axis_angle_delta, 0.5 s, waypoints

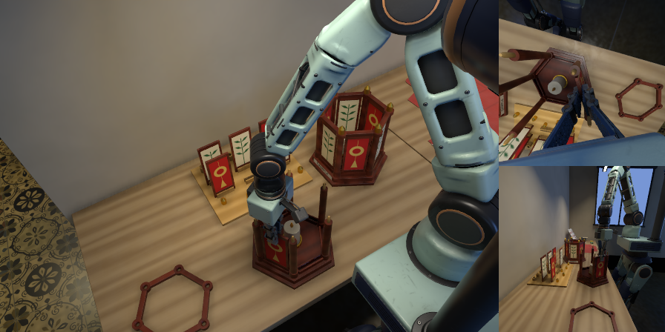R 293 233 188, 0 0 -100, -50 87 0, 5. Base. Camera -135 446 984, 61 -25 -75, -48 -87 -10

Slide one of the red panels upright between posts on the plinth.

position: 0.0 0.0 0.0; rotation: 0.12 -0.03 0.99 0.7; gripper: 2.0
